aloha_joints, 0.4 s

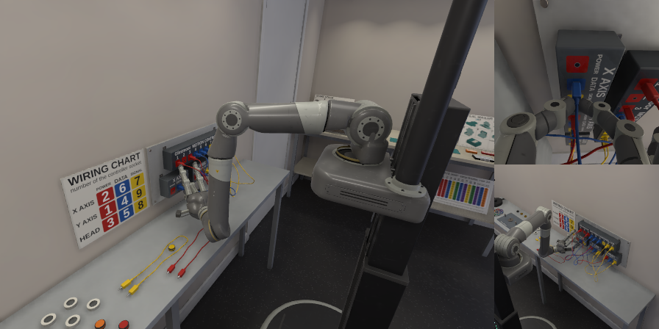R joints -16 87 8 93 90 -123 39, 689 32 944, 85 -52 6, -7 0 100, 1, tips 0 -14 175, 30 117 163, 0 11 178, -30 120 161. Torso joints 952. Base. Camera 68 831 1523, 36 -84 -41, -91 -42 6
[-0.274, 1.525, 0.142, 1.620, 1.563, -2.155, 0.688, 0.01, 0.000, -0.014, 0.175, 0.030, 0.117, 0.163, 0.000, 0.011, 0.178, -0.030, 0.120, 0.161, 0.952, 0.000, 0.000, 0.000]

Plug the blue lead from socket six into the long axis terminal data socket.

[-0.256, 1.533, 0.146, 1.564, 1.501, -2.103, 0.617, 0.00, 0.000, -0.009, 0.174, 0.030, 0.117, 0.162, 0.000, 0.002, 0.175, -0.030, 0.121, 0.160, 0.952, 0.000, 0.000, 0.000]
